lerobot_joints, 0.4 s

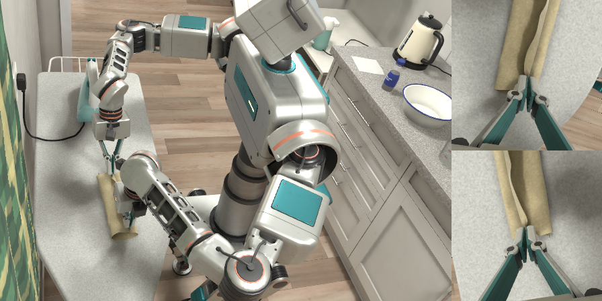R joints 87 16 -84 95 -122 101 -49, 507 17 917, -2 21 -98, 99 11 0, 2. L joints 82 54 -77 119 -122 102 -50, 479 221 917, 3 -21 -98, -99 -13 0, 2. Torso joints 265. Camera 627 1007 1952, -32 -67 -67, -95 26 19
{"right_j1.pos": 87.2, "right_j2.pos": 16.1, "right_j3.pos": -84.0, "right_j4.pos": 95.4, "right_j5.pos": -122.4, "right_j6.pos": 100.5, "right_j7.pos": -48.8, "right_grip.pos": 1, "left_j1.pos": 81.7, "left_j2.pos": 53.6, "left_j3.pos": -77.5, "left_j4.pos": 118.7, "left_j5.pos": -122.1, "left_j6.pos": 102.1, "left_j7.pos": -49.9, "left_grip.pos": 1, "t1.pos": 265.2}

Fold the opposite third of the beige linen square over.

{"right_j1.pos": 87.2, "right_j2.pos": 16.1, "right_j3.pos": -84.0, "right_j4.pos": 95.5, "right_j5.pos": -122.3, "right_j6.pos": 100.5, "right_j7.pos": -49.1, "right_grip.pos": 28, "left_j1.pos": 81.6, "left_j2.pos": 53.6, "left_j3.pos": -77.6, "left_j4.pos": 118.6, "left_j5.pos": -122.0, "left_j6.pos": 102.0, "left_j7.pos": -50.4, "left_grip.pos": 28, "t1.pos": 265.3}
